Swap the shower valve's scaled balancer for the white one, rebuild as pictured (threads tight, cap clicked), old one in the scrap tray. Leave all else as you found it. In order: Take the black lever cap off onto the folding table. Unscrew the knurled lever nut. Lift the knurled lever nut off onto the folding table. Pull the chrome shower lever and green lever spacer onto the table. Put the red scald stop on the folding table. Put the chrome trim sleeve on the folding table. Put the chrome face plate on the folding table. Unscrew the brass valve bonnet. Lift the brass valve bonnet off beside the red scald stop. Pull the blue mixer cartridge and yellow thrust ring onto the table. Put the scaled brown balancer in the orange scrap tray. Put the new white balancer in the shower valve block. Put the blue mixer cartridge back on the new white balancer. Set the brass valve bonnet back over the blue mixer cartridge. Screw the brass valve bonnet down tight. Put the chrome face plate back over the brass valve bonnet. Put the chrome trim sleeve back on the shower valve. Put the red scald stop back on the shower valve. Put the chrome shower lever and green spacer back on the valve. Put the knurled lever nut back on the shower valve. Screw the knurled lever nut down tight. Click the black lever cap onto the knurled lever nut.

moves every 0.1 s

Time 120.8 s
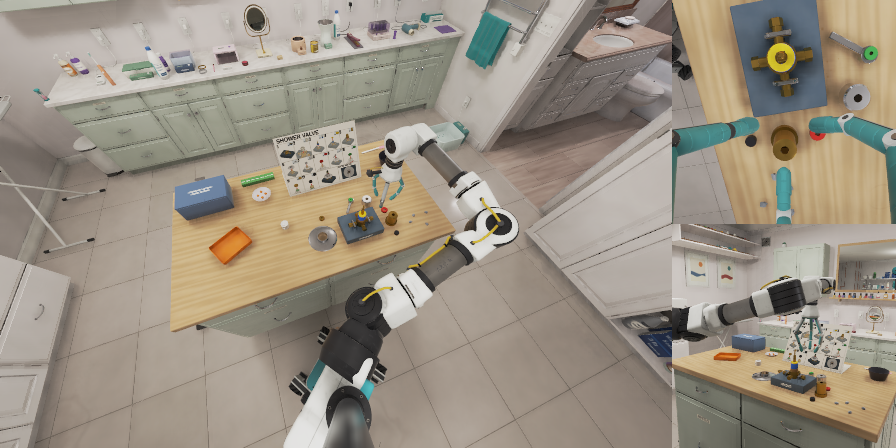C559 R547690396500600501534499594056t500466700i530517699m470517699e599630322 E441558

R437488485
R448503487
R464518491500501501500
R481533495500502501500
R492545497
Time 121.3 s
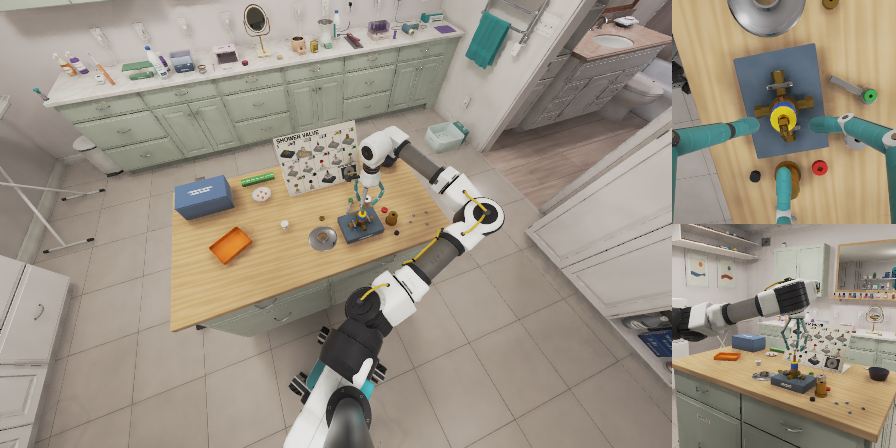C559 R530695392500600500536500593056t500466700i530517699m470517699e595630330 E441558

R498547498
R499541498
R500527498
R500514498
hold
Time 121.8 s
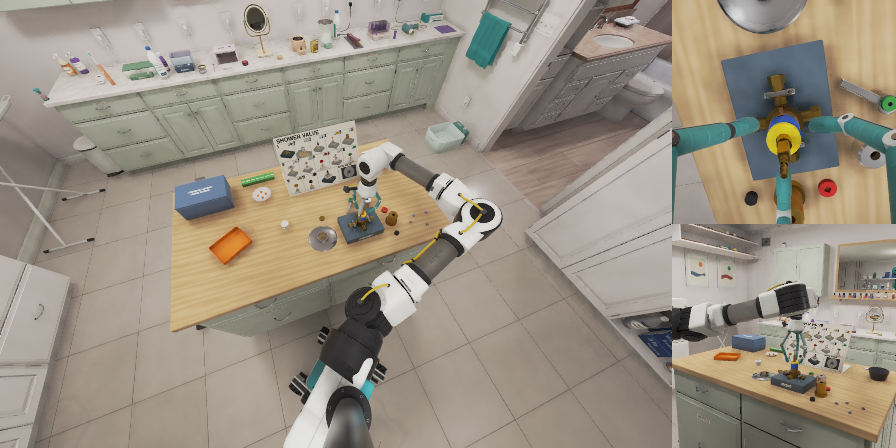C559 R530709392500600500537500593056t500466700i530517699m470517699e595632330 E441558

hold
hold
R500505499t500503500i498499500m502499500
R500511499t500506500i496498500m504498500
R500515499
R500513499t500506500i496498500m504498500
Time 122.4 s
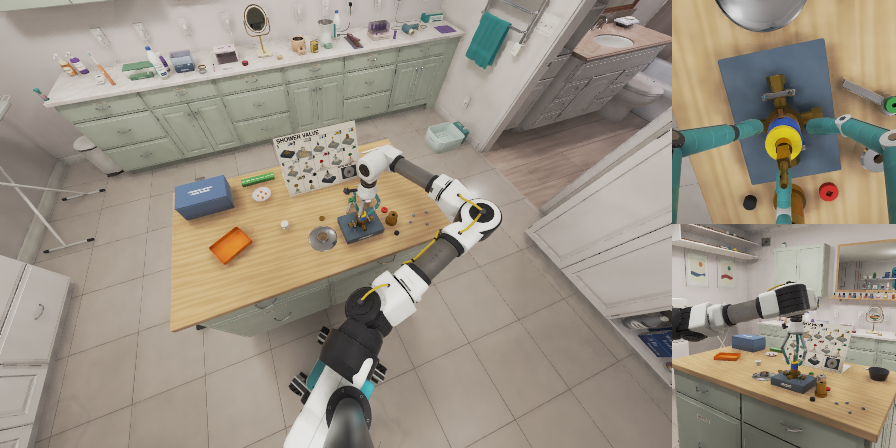C559 R530712392500600500537500593047t500471700i527516699m473515699e595633330 E441558

Rt500506500i496498500m504498500
R500503498t500506500i496498500m504498500
Rt500506500i496498500m504498500
Rt500506500i496497500m504498500
Rt500501500m504498500
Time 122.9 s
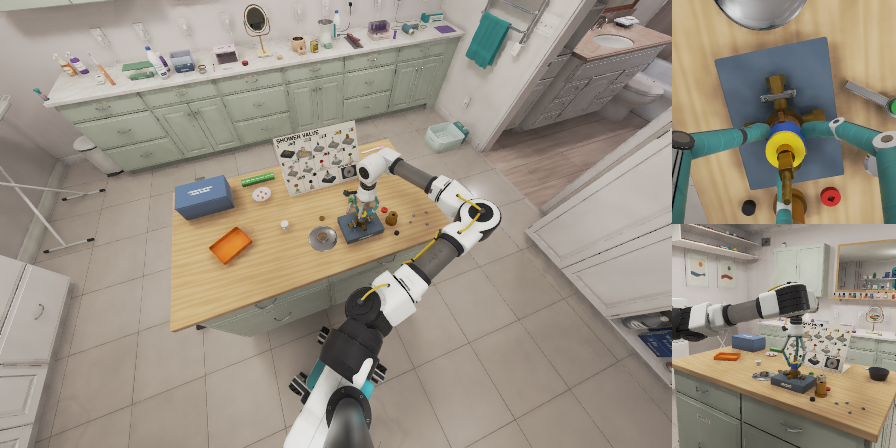C559 R530715392500600500537500593035t500479700i521513699m478513699e595633330 E441558

Rt500502499i500499500m501499500
Rt500508497i492495497m508495497
R500497499t500515495i484491494m516490494
R500491499t500518494i479488492m521488492
R498482500i480488493e499503502
R492472504
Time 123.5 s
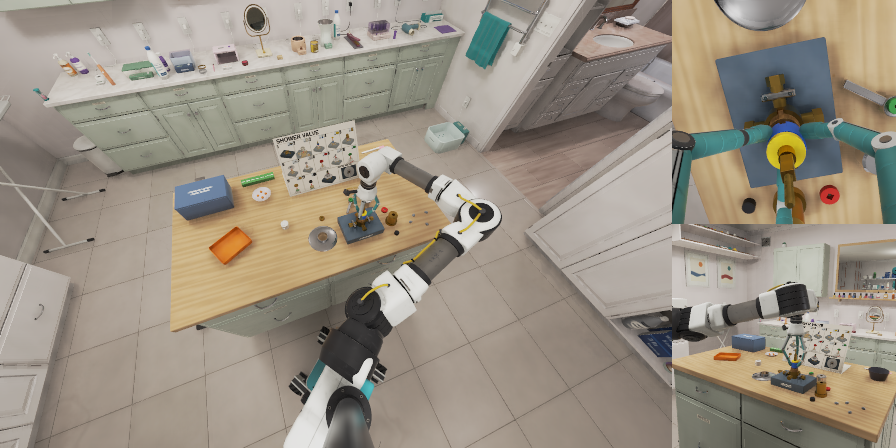C559 R530713392500600500537500593031t500481699i520512699m480512699e595633330 E441558

R483467510m520487492
R468471520
R456481529
R448498534
R447513535
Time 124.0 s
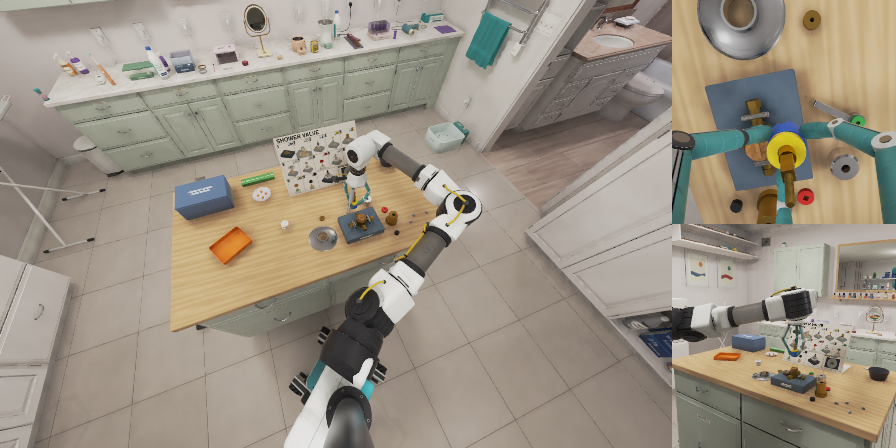C559 R517703401500600500537500593031t500481699i520512699m480512699e585637343 E441558

R451528532
R457538528
R466546522
R475549516
R484547509
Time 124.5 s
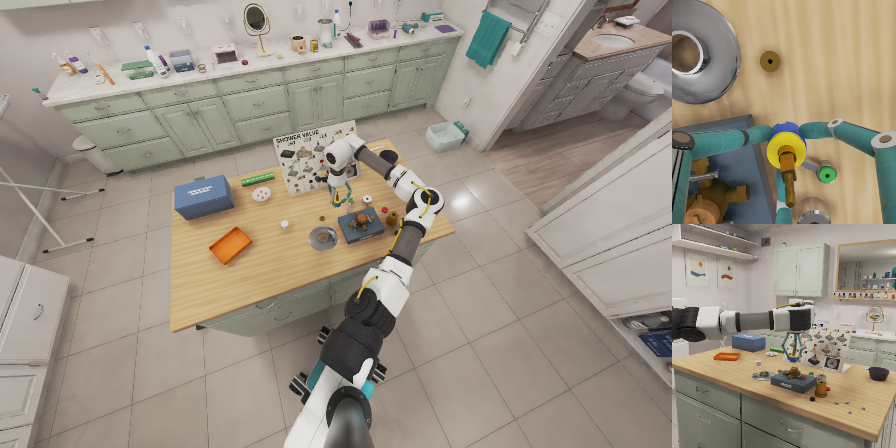C559 R500719412500600499537501593031t500481699i520512699m480512699e570651357 E441558

R490542505
R494536502
R497529501
R499522499
R500514498
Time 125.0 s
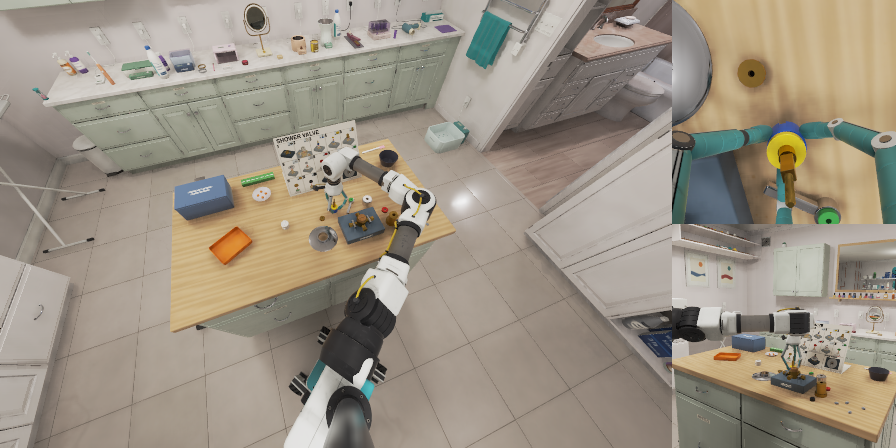C559 R497734414500600500537500593031t500481699i520512699m480512699e568655359 E441558

R501507498t500515496i479489493m521488493
hold
hold
hold
R500498498500501500500t500512497i485491495m516491495
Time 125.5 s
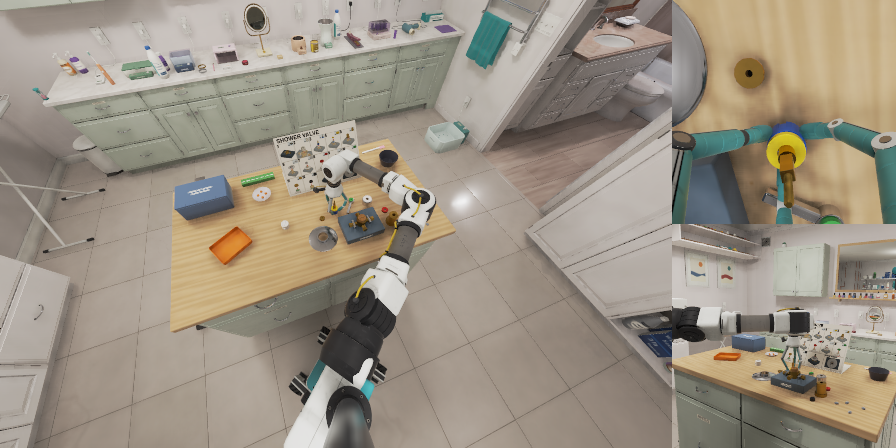C559 R498737414500600500537500593031t500481699i519512699m480512699e568655359 E441558

R500498498500502500500t500504499i495497499m506497499
Rt500499500i501500500m499500500
R500496499t500499500i501501500m499500500
R500491499500499500500t500498500i501501500m498501500
R500482499t500498500i501501500m498501500
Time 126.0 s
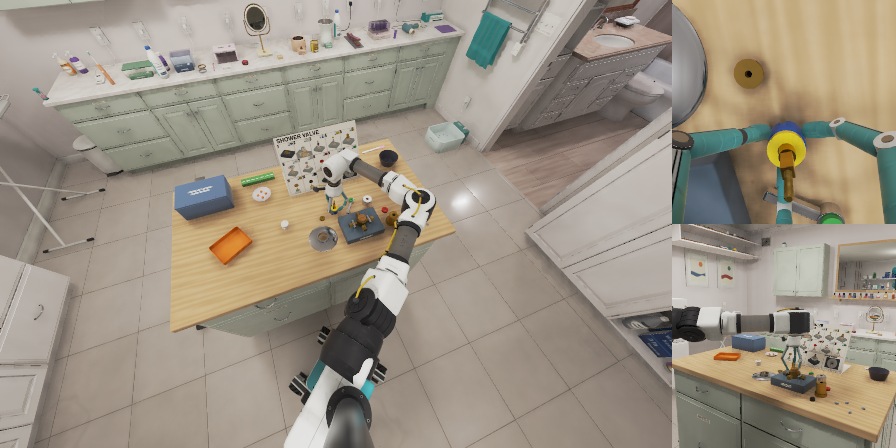C559 R498736414500600500538500593036t500479699i522514699m477514700e568655359 E441558

R500468498t500493500i505503500m495503500
R500456498t500488500i509505500m492504500
R500445498t500489500i507503500m494503500
R502442497
R511450491500505500500
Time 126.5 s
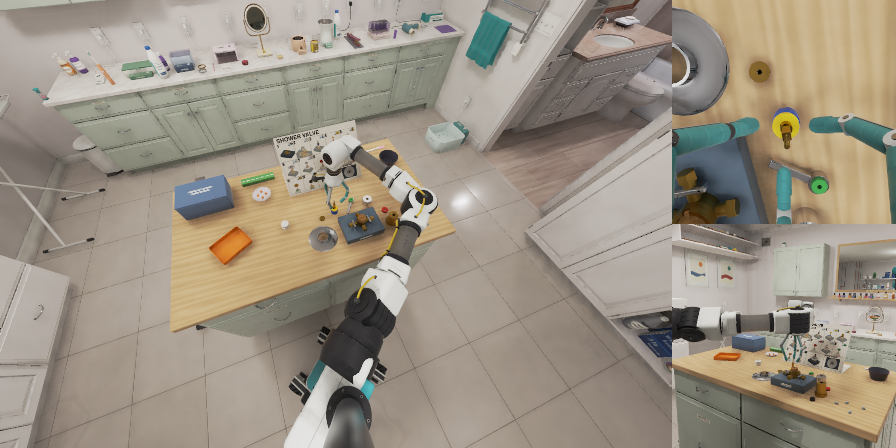C559 R498719414499600500537500593056t500466699i530517699m470517700e568653359 E441558

R522463483500509500500e520484487
R538475472500513499500e534469475
R549483465500515500500e545462463
R555491460500515500500
R556496459500515500500
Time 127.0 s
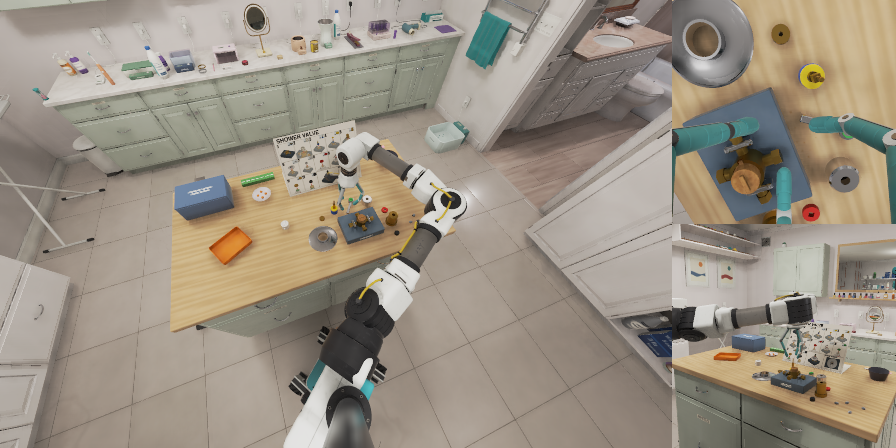C559 R514709403500600501554499584056t500466699i530517699m470517700e582641347 E441558

R553502461499515500500
R546507466499515500500
R532513476
R519515485499506500500
R508512493
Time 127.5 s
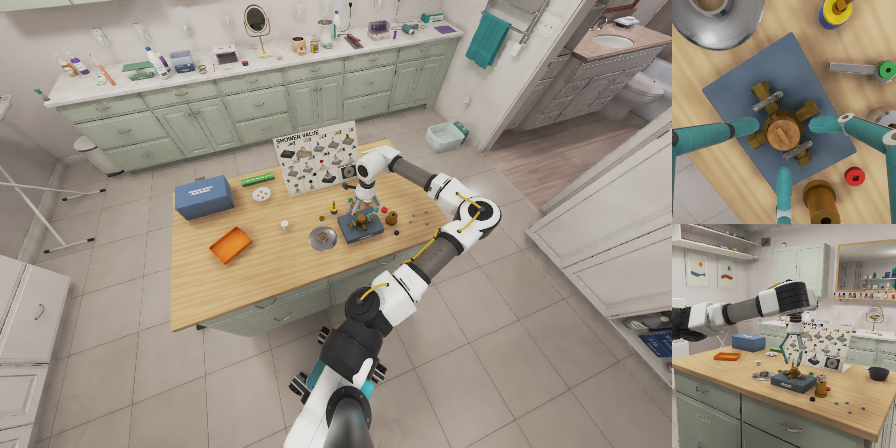C559 R529713392500600501566500575056t500466699i530517699m470517700e594631331 E441558

hold
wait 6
R499498499
hold
hold
R500499499
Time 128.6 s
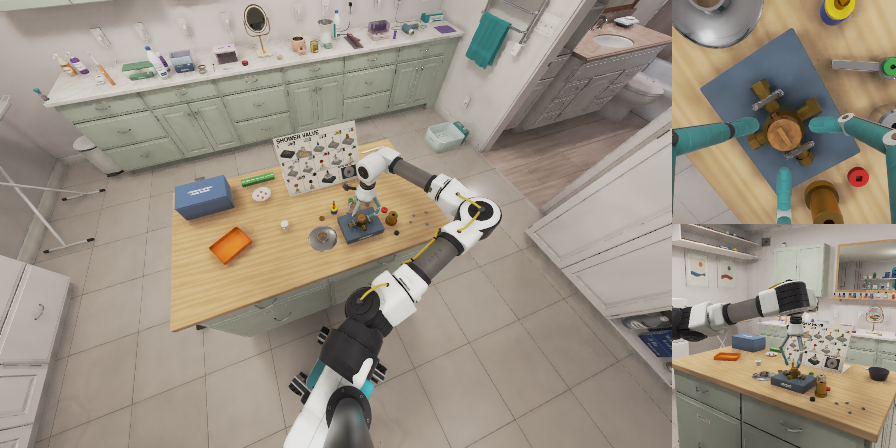C559 R529714392500600500567500575056t500466699i530517699m470517700e594631331 E441558

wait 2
R500505499t500504500i496498500m504497500
R499512499
R499515499t500504500i496498500m505497500
R499514499t500504500i496498500m505498500
Rt500504500i496498500m505498500
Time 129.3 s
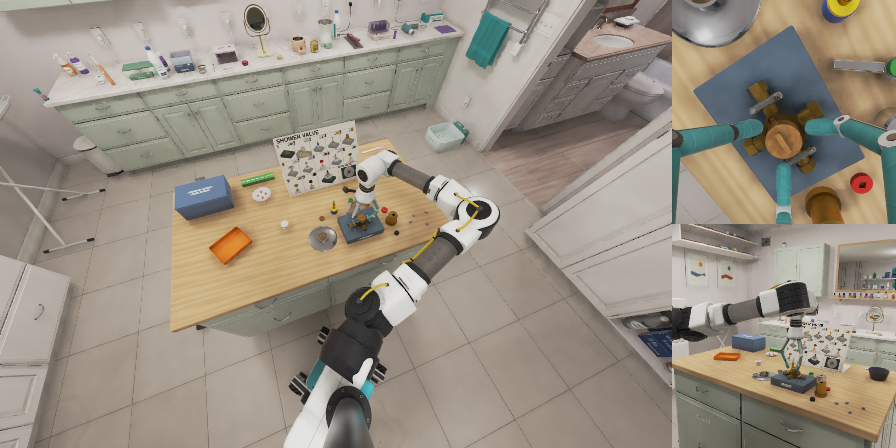C559 R529719392500600500567500575045t500470699i525515699m475514700e594632331 E441558

Rt500504500i496498500m505498500
R500500499t500504500i497498500m504497500
Rt500504500i497498500m504497500
Rt500504500i497498500m500499500
Rt500499500i497498500
Rt500499500i501500500
R500497499t500506498i494496498m510494497
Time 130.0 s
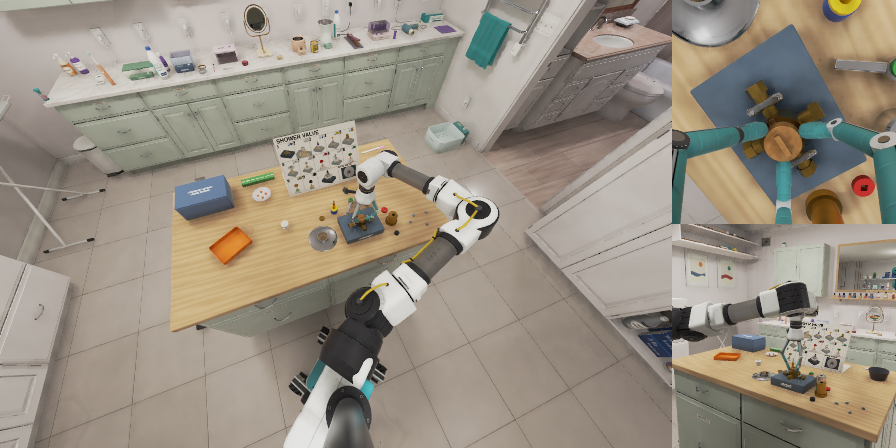C559 R529720392500600500567500575035t500475699i520512699m479512700e594632331 E441558

R500486498t500512497i487492496m516491495e502503499
R498472498i488493496m514492495
R489461496500501500500t500512497i486492495m515491495
R476457494500502500500
R458462491500503500500t500513496i484491494m517489494
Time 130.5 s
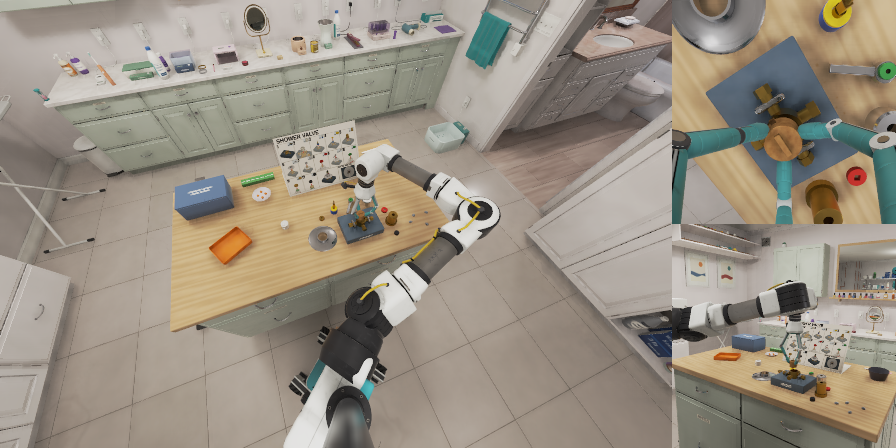C559 R526709392500600500567500574031t500477699i519511699m481511699e593632332 E441558

R444470489500503500500
R435478487500503500500t500511497i487492496m514491495
R431484487500503500500
R429489486500503500500e455539549
R429492486500503500500e447554551
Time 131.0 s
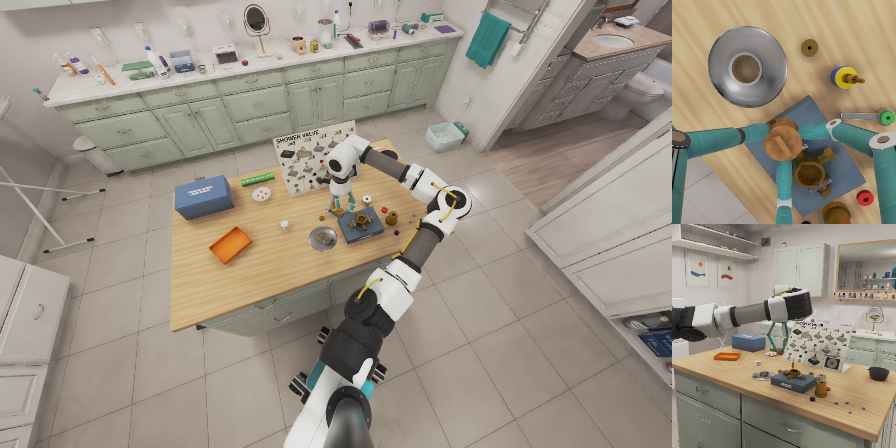C559 R501700387500600500571499571031t500477699i519511699m481511699e580639348 E441558

R428494485500503501500
R429496486500503501500
R434498486500503500500e427555535
R440499487500503500500e438532524
R442498487e445512517
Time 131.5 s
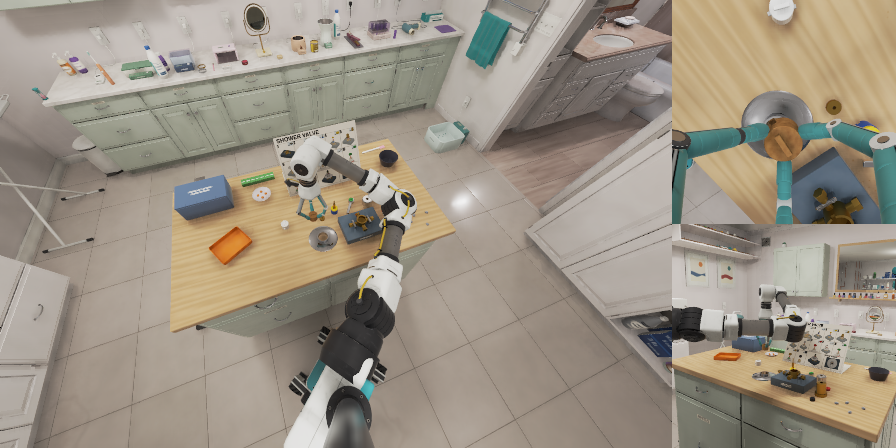C559 R473699382500600500574500568031t500477699i519511699m481511699e552663365 E441558

R439499486501503500500e444501514
R434501486501503500500e439500512
R430504486500503500500e439497509
R429505485500503500500e441490506
R430506485500503501500e444485502
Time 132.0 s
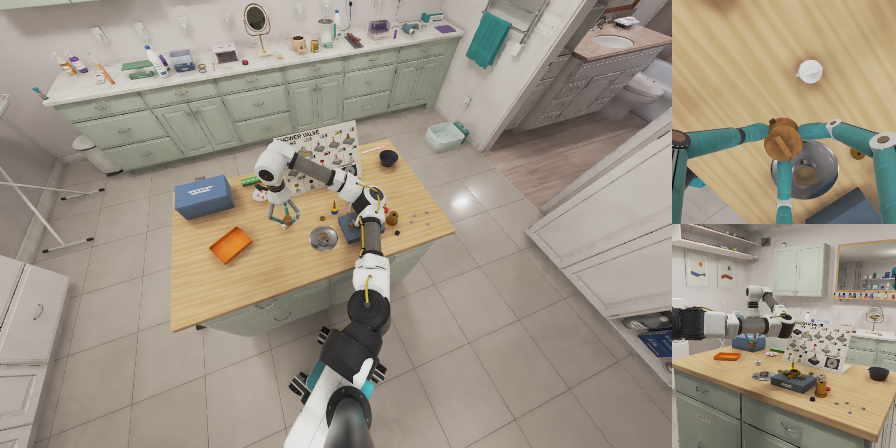C559 R446701378501600499576500564031t500477699i519511699m481511699e527663371 E441558

R430506485501503501500t500512497i484490494m516489494e446480499
R430508486501503501500t500514496i482489493m519487493e445477496
R430510486501503501500t500516495i480488492m521486492e443481493
R430512487501504501500t500516496
R431513486i481488493
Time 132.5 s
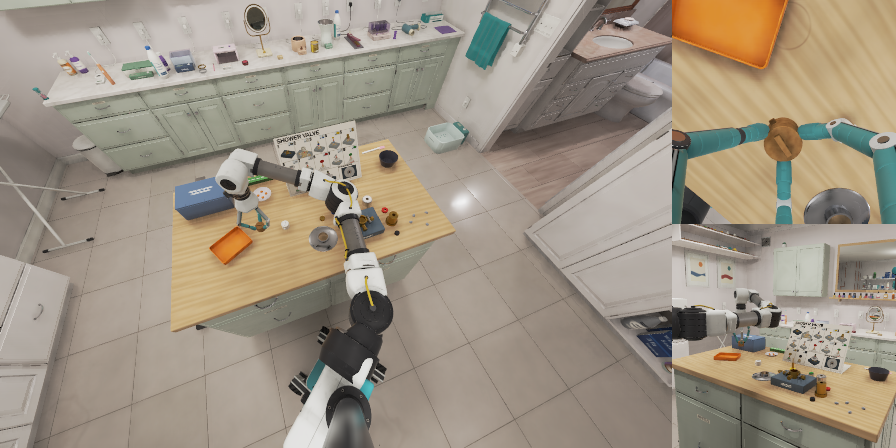C559 R417705373501600499579500561031t500477699i518511699m481511699e502656369 E441558

R431515486501503501500
R433518486501503501500
R433522486501504501500
R438527487
R446532488501503501500
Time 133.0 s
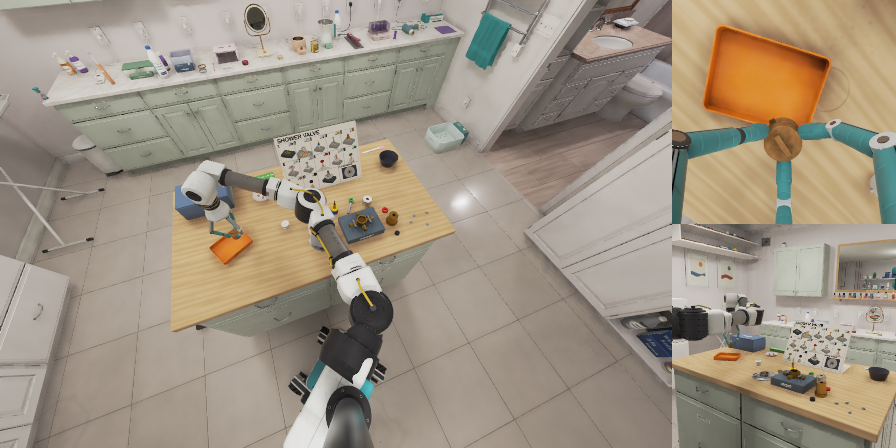C559 R389714368501600500582499557031t500477699i518511699m481511699e476656360 E441558

R459534491501503501500
R476532494
R489525497
R498514498t500514496i483489494m518488493
Rt500511497i487492496m514490495
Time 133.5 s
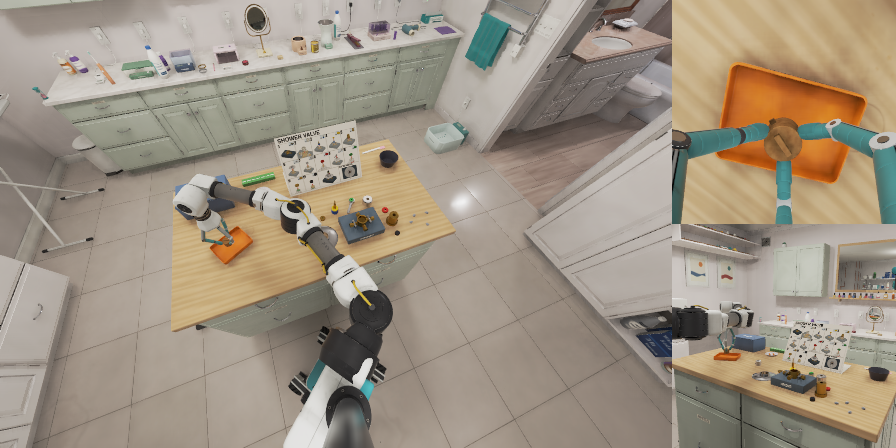C559 R378726367501600500584499555031t500477699i518511699m481511699e466661354 E441558

hold
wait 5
R501498498
hold
hold
R501508498
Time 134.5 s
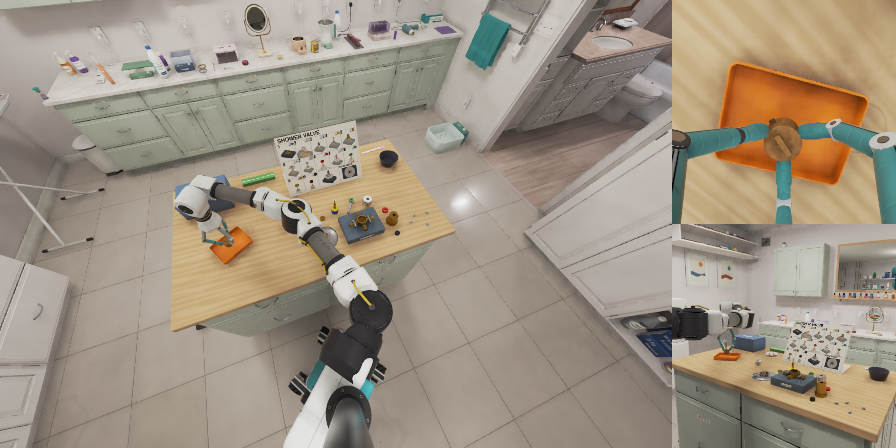C559 R378727366500600500584500555031t500477699i519511699m481511699e467661354 E441558

R501517498
R501522499
R501517499
R501510499
hold
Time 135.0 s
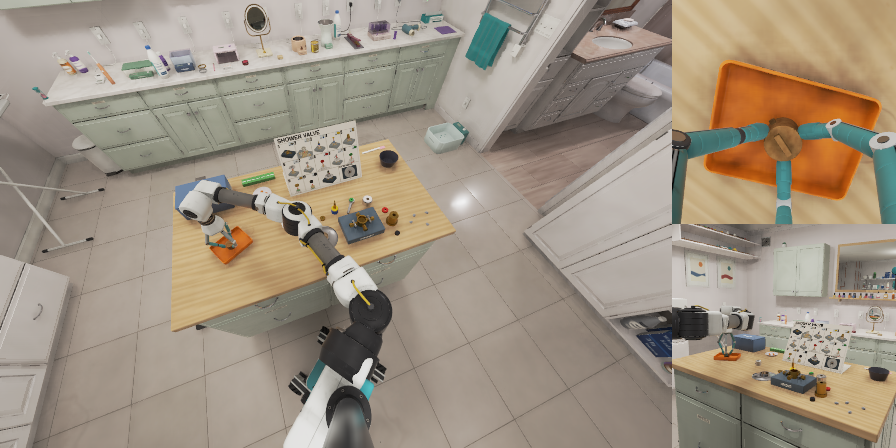C559 R378734367500600500584500555031t500477699i519511699m481511699e467665354 E441558

hold
hold
Rt500508498i490493497m511493497
R501498498500501500500t500503499i497498499m504497499
Rt500499500i501500500m499500500
R501496498t500499500i501501500m499501500
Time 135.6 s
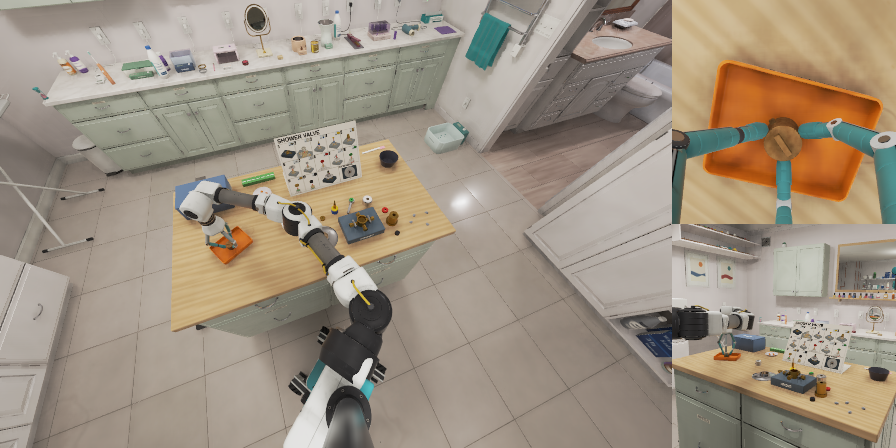C559 R378734367500600500584500554034t500476699i520512699m480512700e467665354 E441558

R500486498t500498500i501501500m498501500
R502476499500499500500t500498500i502501500m498501500
R512468503500501500500t500494500i505503500m494503500
R525469509500503500500t500492500i509505500m492505500
R542474518500505500500
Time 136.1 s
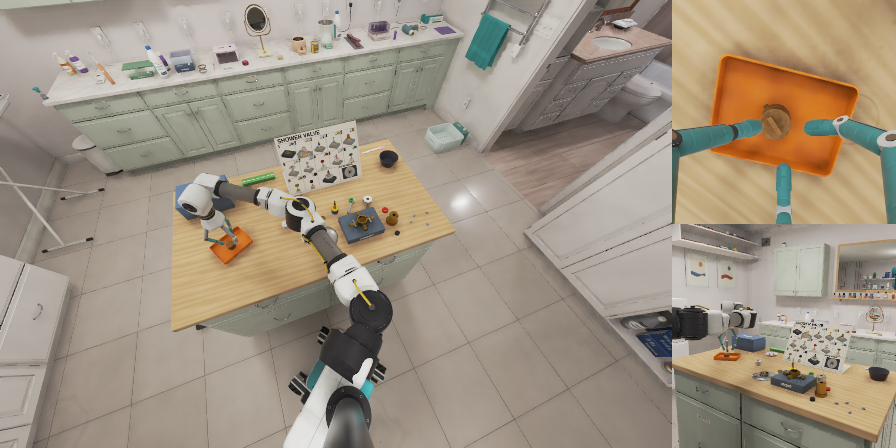C559 R383725369500600500585500553050t500468699i527516699m473516700e470661357 E441558

R556481524500506500500
R564488528500507500500m498501500
R567493529499507500500t500499501
R568497529499507500500
R568500529499506499500
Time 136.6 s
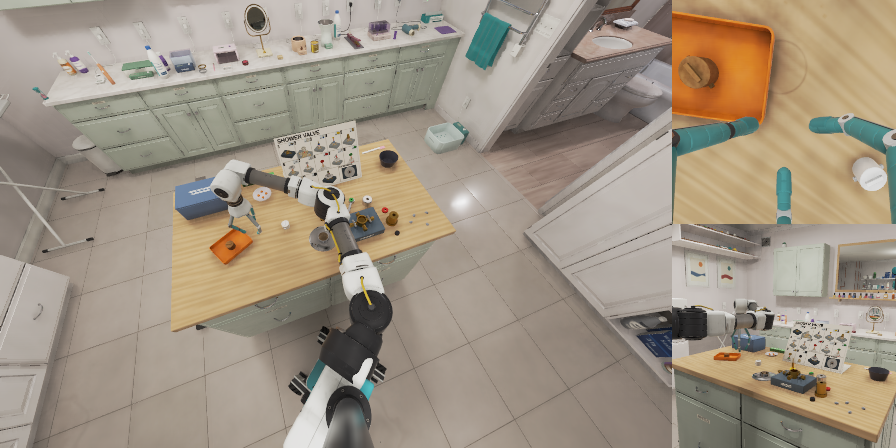C559 R409721380499600500590501544056t500465700i529517699m470517700e494661368 E441558

R567503528500506499500
R566506528500507499500
R561511526500507499500
R555514523500506499500
R540518516500504499500
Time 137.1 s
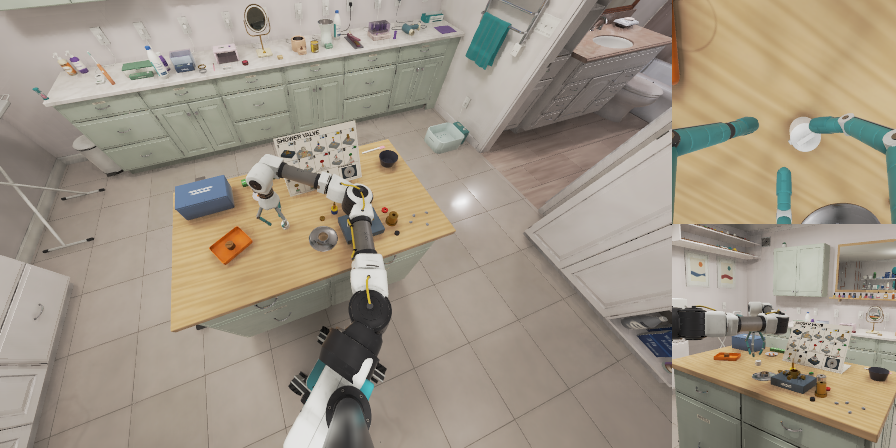C559 R434725391500600500593500536056t500465700i529517699m470517700e519663371 E441558

R526517510
R513512504500501500500
hold
hold
hold
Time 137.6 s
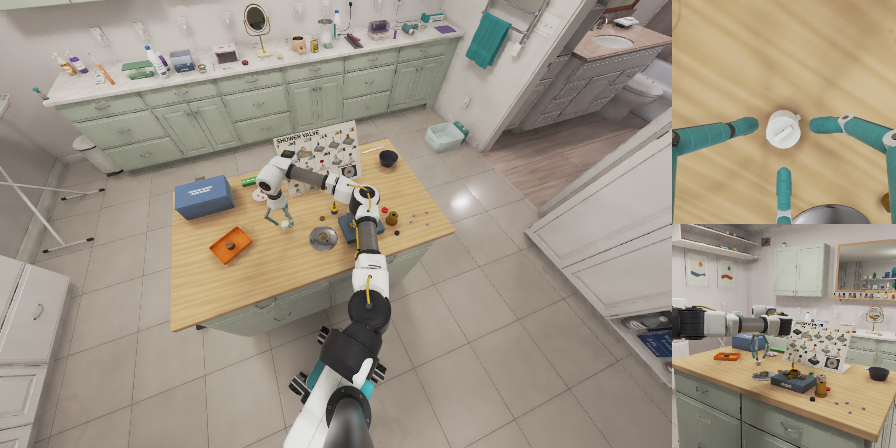C559 R439729393500600500594500535056t500465700i529517699m470517700e525664371 E441558

R499506499t500504500i498499501m503498500
R498512500t500506500i497498501m505497500
R498516500t500506500i496497501
R499514500t500506500i495497500m505497500
R500508499t500506500i495497500m505497500
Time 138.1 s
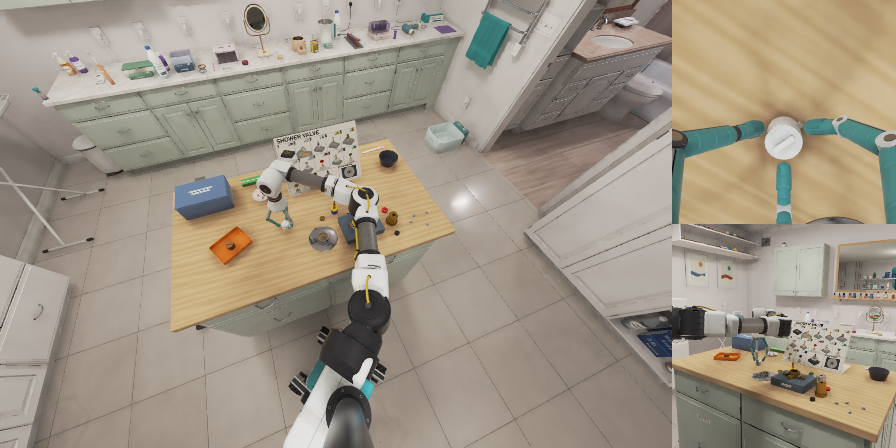C559 R438734394500600500594500535042t500473700i525514700m476514700e524665371 E441558

Rt500506500i495497500m505497500
Rt500506500i495497500m505497500
Rt500506500i495497500m505497500
Rt500501499i499499499m501500499
Rt500507497i491495497m508495497
Rt500513495i483490494m516490494
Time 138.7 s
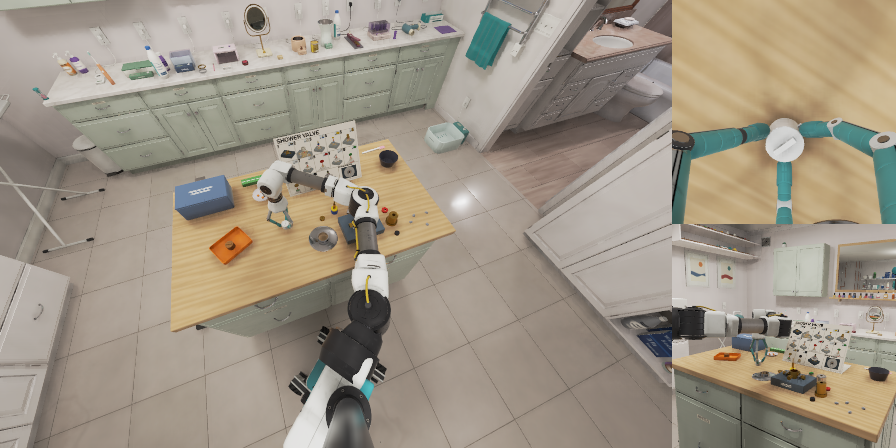C559 R438735394500600500594500535033t500478700i520512700m480512699e525666371 E441558

Rt500518494i477487492m522486492
R500495499
R501491499500501500500
R508481498500507500500m522487492
R519472498500514500500
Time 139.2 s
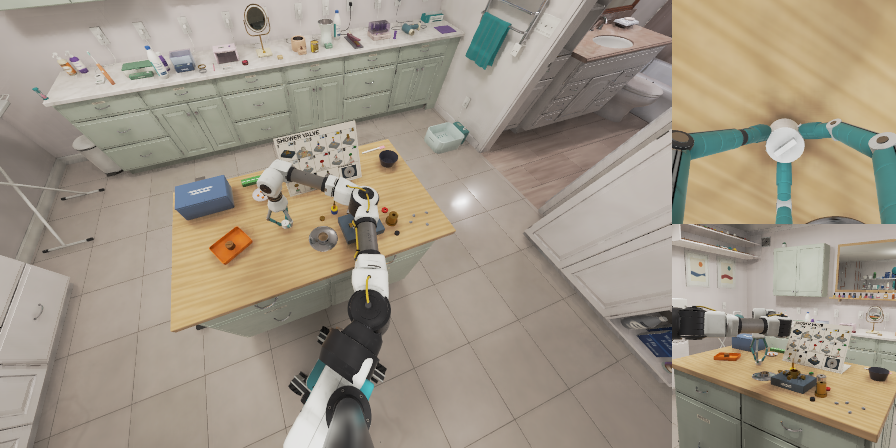C559 R439733394500600500594500533030t500480699i519512700m480512699e525665371 E441558

R535466498500520500500
R549465498500522500500
R559468498500522500500
R564471498500522500500
R566475497499523500500
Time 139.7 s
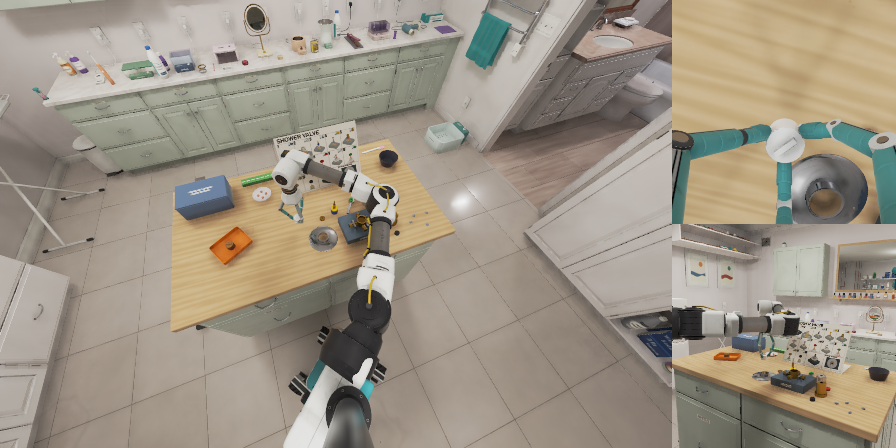C559 R458720393499600501600501504030t500480699i519512700m480512699e543660369 E441558

R566478497499523500500
R567481497499523499500
R567482498499522499500
R568484498499522499500
R568486498500522499500e554493470
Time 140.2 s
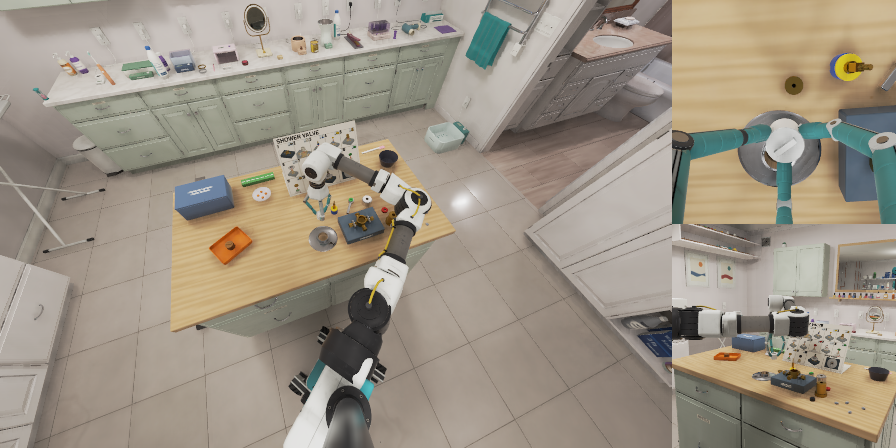C559 R485713393499600500596501471030t500480699i519512700m480512699e567656360 E441558

R569488497500522499500e553495466
R569490497500522500500e549495464
R569493498499522500500e547496462
R568496498500522500500e543496461
R563501498500523500500
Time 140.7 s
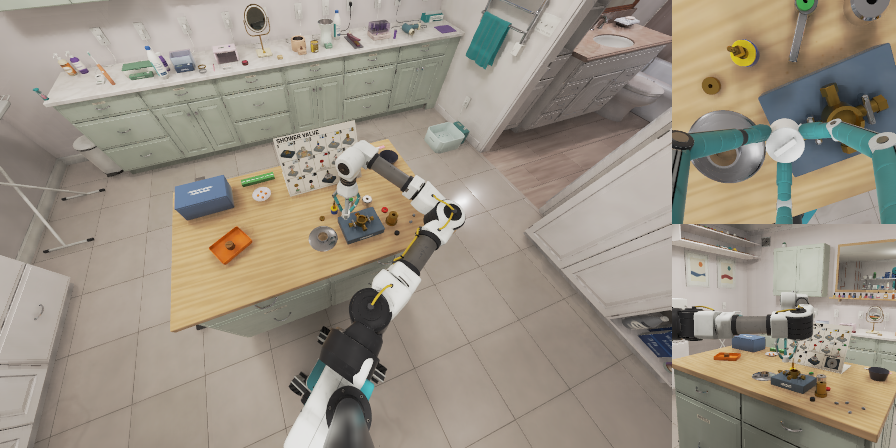C559 R513709392499600500582501443030t500480699i519512700m480512699e587653344 E441558

R555507498500522499500
R540512498499515499500t500515496i478487492
R525514498
R512511498
hold
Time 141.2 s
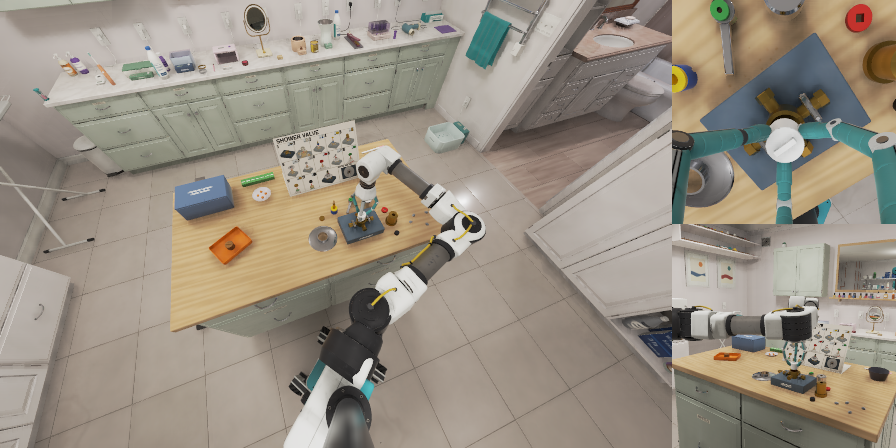C559 R529714392500600499569500427030t500480699i519511700m481512699e596652334 E441558

R501501499501500500500
hold
R500498499
hold
hold
hold
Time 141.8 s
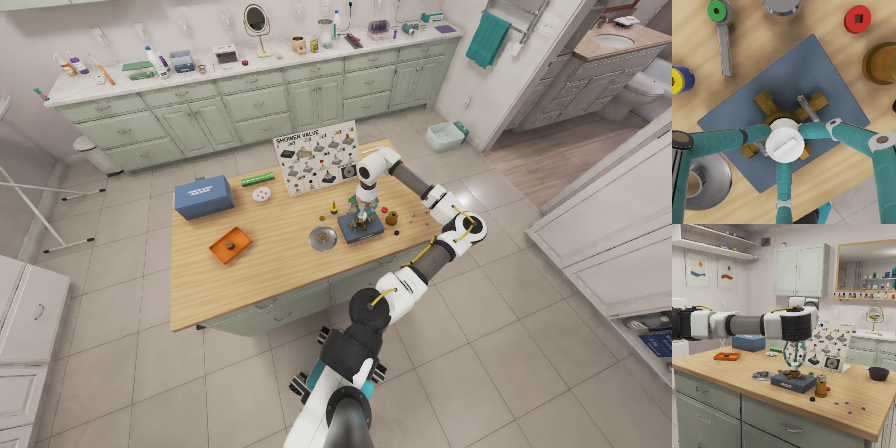C559 R530714392500600500569500427030t500480699i519511700m481511699e597652333 E441558

R499498499
hold
hold
R499499499500501500500
R498499498499501499500
R498501498
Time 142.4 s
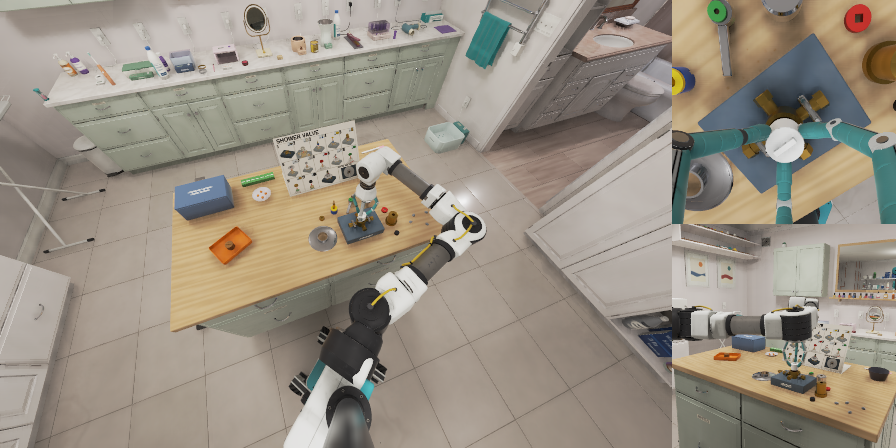C559 R529714392500600500568499427030t500480699i519511700m481511699e596652334 E441558

R498503498499501499500
R499504499
R500503499
R500503499
R500502498
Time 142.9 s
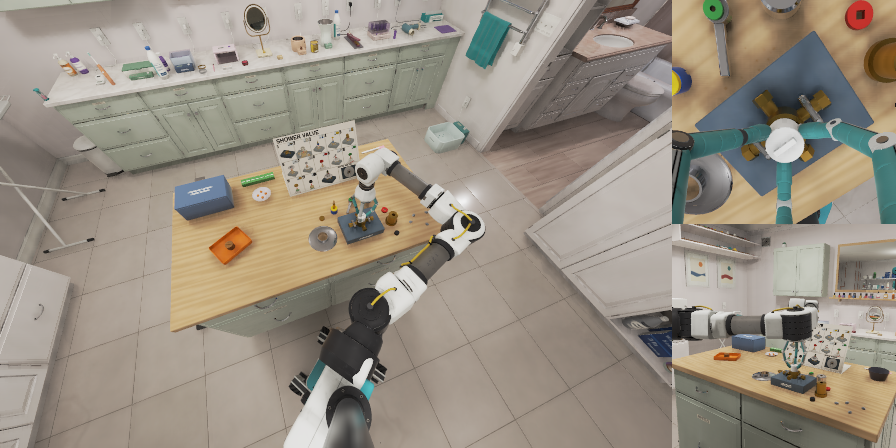C559 R529716392501600499568498426030t500480699i519511700m481511699e596652334 E441558

R500503498i477488491
R499504498
R499504499
R499504499
R500503499
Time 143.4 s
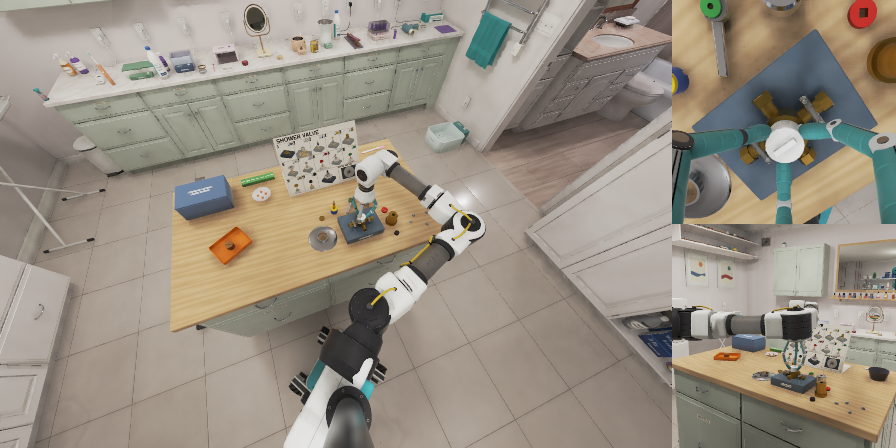C559 R529718392501600499568499426030t500480699i519512699m480511699e596652334 E441558

R500503498
R500502498
R500502498
R500501499
hold
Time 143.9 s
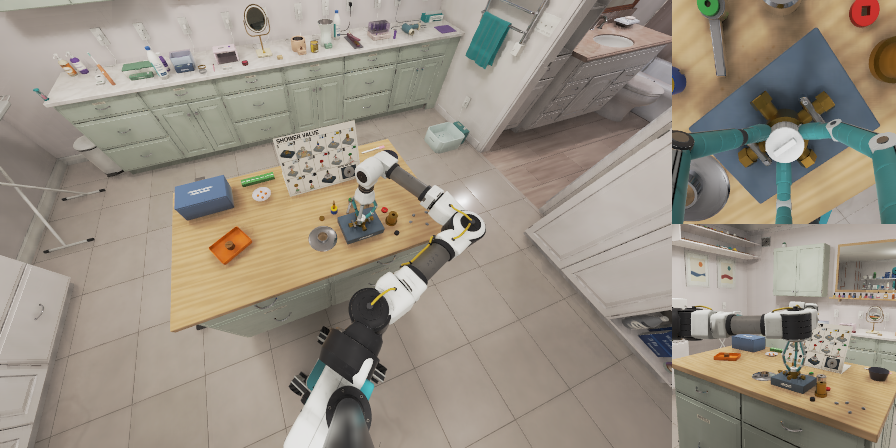C559 R529720392501600499568499426030t500480699i519512699m480511699e596652334 E441558

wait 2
R500499499500499500500t500507498i489493496m512494496
Rt500501500i500500501m500500501
Rt500499500i501501500m499500500
R500496498t500498500i501501500m499501500e499503501
R500484498i501501499m499501499e499505502
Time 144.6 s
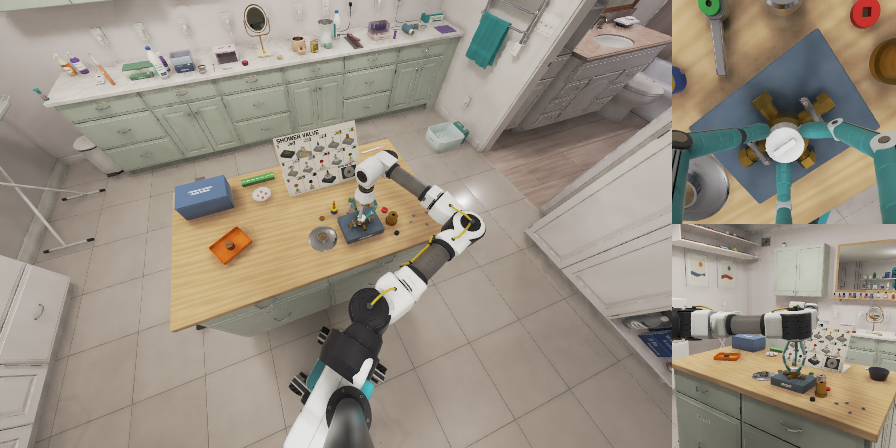C559 R529720392501600499568498427035t500478699i521513700m478512700e596652334 E441558

R499472499t500498500i502501500m498501500
R494468503501493500500t500491500i507504500m493504500
R487474507500486500500t500486500i511506500m489506500
R477482514500479500500m491505500
R469488520500477500500
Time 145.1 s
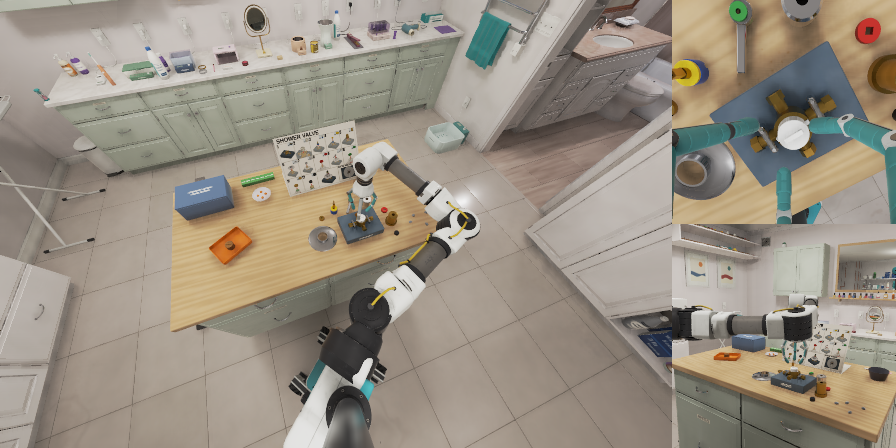C559 R526710395501600499577499436059t500464699i531519700m469518700e592653339 E441558

R464493524500476500500i502500500
R461497526501476500500
R461500527501476500500
R461501526501476501500
R463503525501477501500
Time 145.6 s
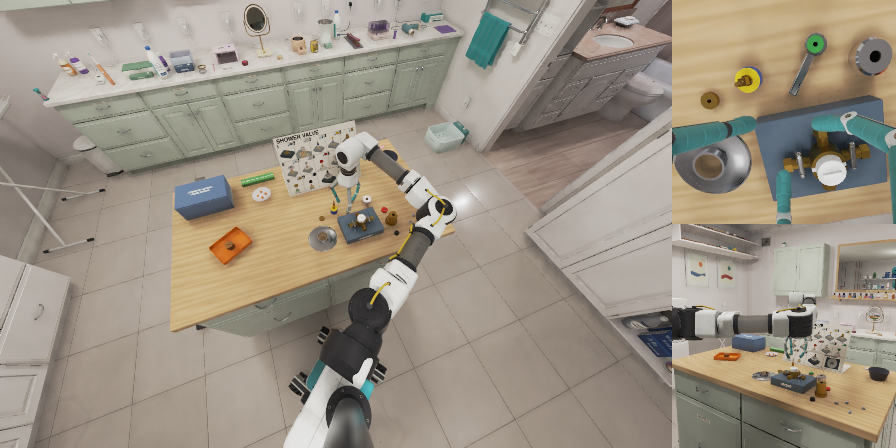C559 R510709406501600499594499466062t500463699i532519699m468519699e579654352 E441558

R465505523501477501500
R470507520501477500500
R475509516501476500500
R483509511501476501500
R490509506501477501500
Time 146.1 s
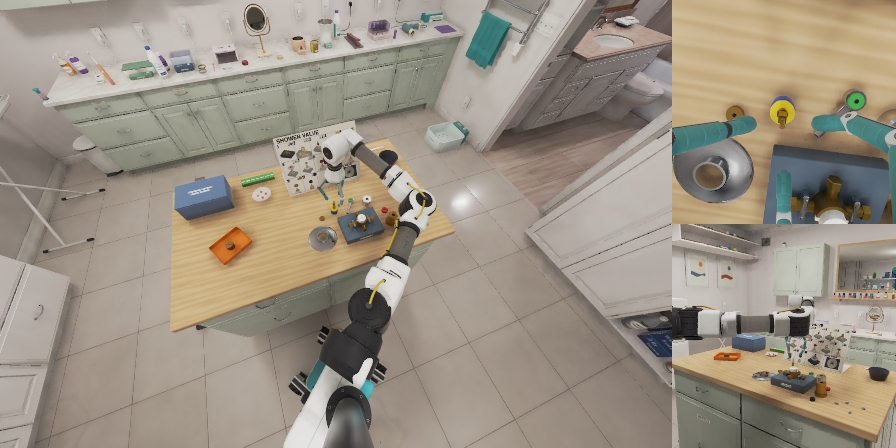C559 R498713414501600500600499500062t500463699i532519699m468519699e567656359 E441558

R496506502501484501500
hold
hold
R500498498
R500498498500500500500
hold
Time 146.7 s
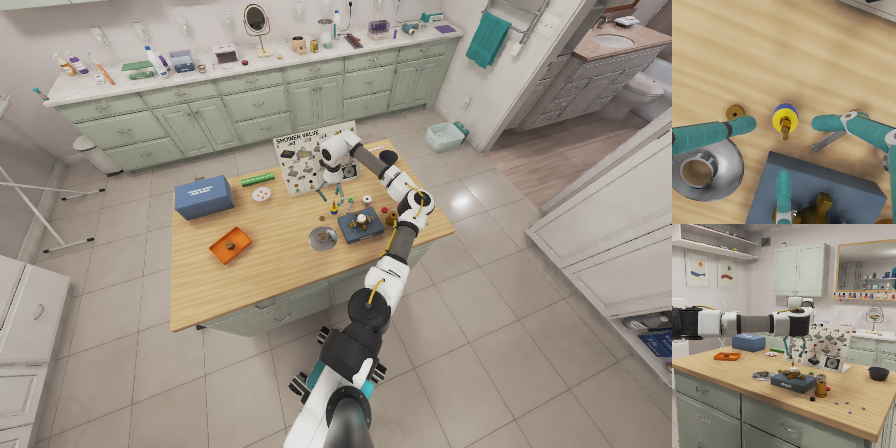C559 R497715415500600500599500514062t500463699i532519699m468519699e566656359 E441558

R500506498t500504500i496498500m504498500
R501521499
R502538499t500504500i496498500m504498500
R502550499t500504500i496498500m504497500
R501550499t500504500i496497500m504497500
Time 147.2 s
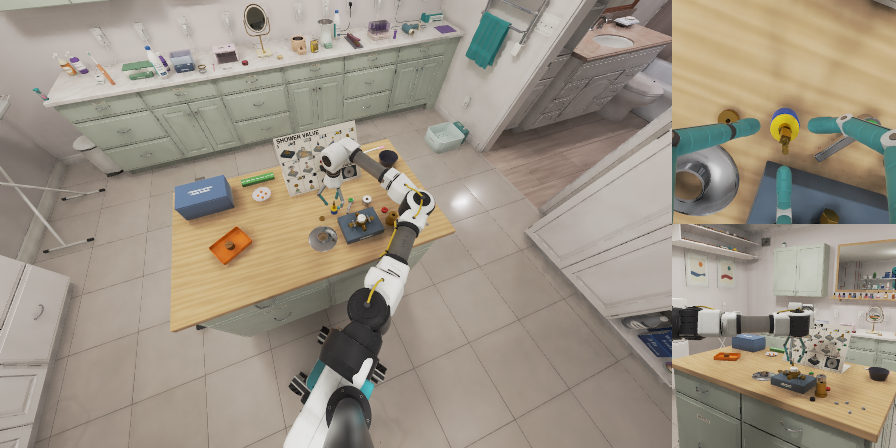C559 R497723415500600500599500514053t500467699i529517700m471517700e567657359 E441558

R501542498t500504500i496497500m504497500
R501528498t500504500i496497500m505498500
Rt500504500i496498500m505498500
Rt500504500i496498500m505498500
R500500499t500504500i496498500m504497500
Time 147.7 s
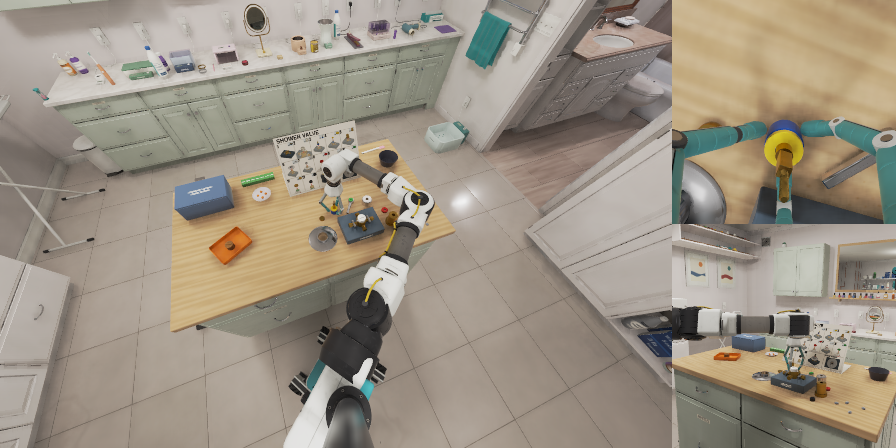C559 R498737415500600500599500514037t500474699i522512699m479512700e567657359 E441558

Rt500504500i496498500m504497500
Rt500504501i499500500m500500499
Rt500502499i495497498m506497498
Rt500508497i487493495m514492495
R500497498t500514495i480488493m522487493
R500494498t500511497i486492495m515491495
R501484498i486492496
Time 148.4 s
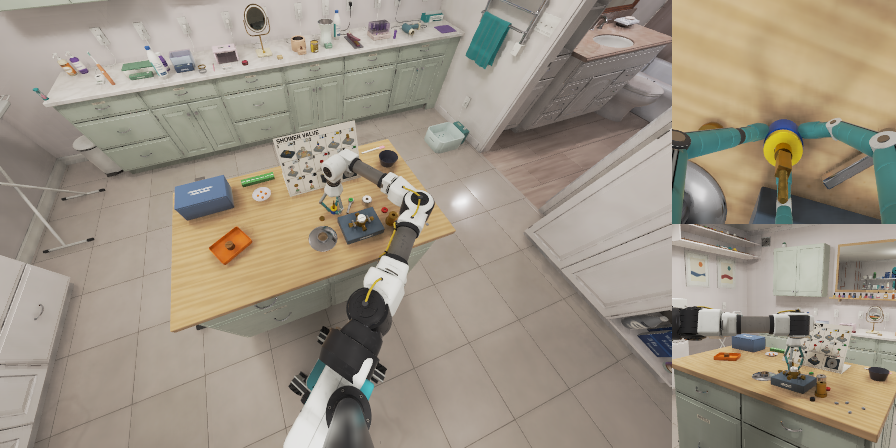C559 R498737415500600500599500514031t500477699i519511699m481511699e567657359 E441558

R502472497
R505457495
R510445491t500511497i485492495m515491495
R517439486t500513496i482491494m517490494e512496494
R525440480t500514496i480489493m519489493e518497490
